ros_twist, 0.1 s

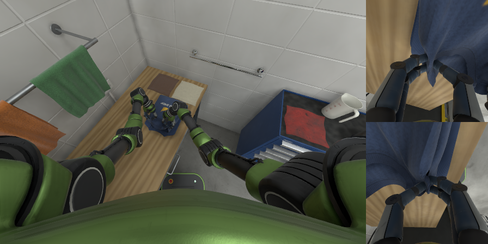R 516 112 896, -21 10 -97, -30 -95 -3, 2, tips 0 -9 143, 12 9 145, -12 11 146. L 586 266 896, -18 17 -97, -16 -98 -14, 5, tips 0 19 144, 12 -5 146, -12 -2 146. Base. Head 0 62. Camera 100 1 1749, 47 0 -88, 0 -100 0

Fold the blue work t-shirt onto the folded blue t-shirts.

right_twist: {linear: {x: -0.007, y: 0.001, z: -0.067}, angular: {x: -0.06, y: -0.13, z: 0.00}}
right_gripper: {position: 0.000}
right_thumb: {thumb_x: 0.000, thumb_y: 0.000, thumb_z: 0.000}
right_index: {index_x: 0.000, index_y: 0.000, index_z: 0.000}
right_middle: {middle_x: 0.000, middle_y: 0.000, middle_z: 0.000}
left_twist: {linear: {x: -0.005, y: 0.002, z: -0.074}, angular: {x: -0.09, y: -0.11, z: 0.02}}
left_gripper: {position: 0.000}
left_thumb: {thumb_x: 0.000, thumb_y: 0.000, thumb_z: 0.000}
left_index: {index_x: 0.000, index_y: 0.000, index_z: 0.000}
left_middle: {middle_x: 0.000, middle_y: 0.000, middle_z: 0.000}
cmd_vel: {linear: {x: 0.000, y: 0.000}, angular: {z: 0.00}}
head: {pan: 0.00, tilt: 0.00}
